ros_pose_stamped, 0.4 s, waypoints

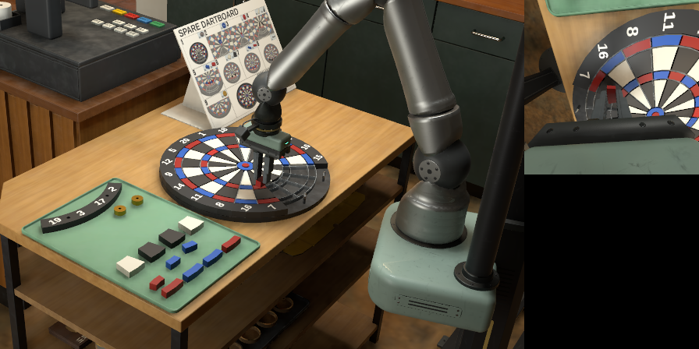R 434 -74 79, 0 0 -100, 95 -32 0, 15. Base. Camera 75 1518 1029, 19 -84 -50, -96 -26 7
pose: {position: {x: 0.4344, y: -0.0745, z: 0.0787}, orientation: {x: -0.813, y: -0.582, z: 0.000, w: 0.002}}
gripper: {position: 0.0153}
base: {forward: 0.0000, left: 0.0000, turn_left: 0.000}

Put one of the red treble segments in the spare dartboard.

pose: {position: {x: 0.4104, y: -0.1447, z: 0.0740}, orientation: {x: -0.816, y: -0.578, z: 0.004, w: 0.001}}
gripper: {position: 0.0001}
base: {forward: -0.0001, left: -0.0001, turn_left: 0.000}
